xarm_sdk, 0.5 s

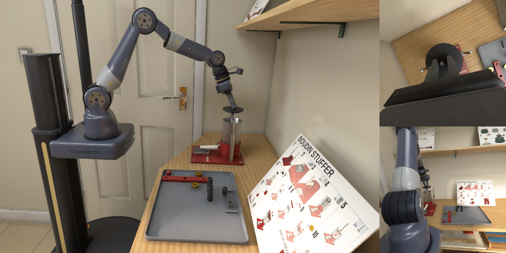R 649 113 264, 42 -5 -91, -10 -99 0, 24. Base. Camera 507 -1006 546, -5 94 -33, 100 6 2
arm.set_servo_cartesian([648.6, 112.7, 264.3, 179.8, -25.0, -5.8])
arm.set_gripper_position(185)
base.move(0.0, 0.0, 0.0)

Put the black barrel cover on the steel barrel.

arm.set_servo_cartesian([648.7, 112.6, 217.8, 179.7, -25.0, -5.8])
arm.set_gripper_position(8)
base.move(-0.2, 0.0, 0.0)
